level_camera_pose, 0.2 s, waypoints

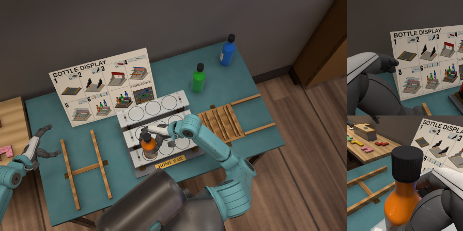R -87 1284 395, -38 80 -46, -72 5 69, 50, tips 13 15 127, 25 78 126, 2 82 125. L -433 1223 372, 61 76 22, 34 0 -94, 92, tips 18 -23 124, 24 -129 111, 4 -132 118. Base. Camera 1493, 1 93 38, 100 -1 0
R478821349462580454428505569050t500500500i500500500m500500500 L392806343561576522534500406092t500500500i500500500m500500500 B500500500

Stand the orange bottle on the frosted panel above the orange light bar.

R478821349462580454428505569035t502527496i499487498m501486497
